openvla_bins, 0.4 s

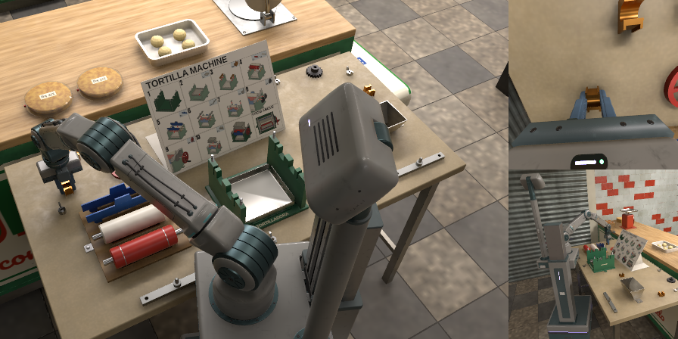R -551 53 1588, -4 65 76, 88 -34 34, 23. Base. Camera 2103, 4 -64 -76

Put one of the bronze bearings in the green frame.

158 107 113 128 128 128 0 128 128 128
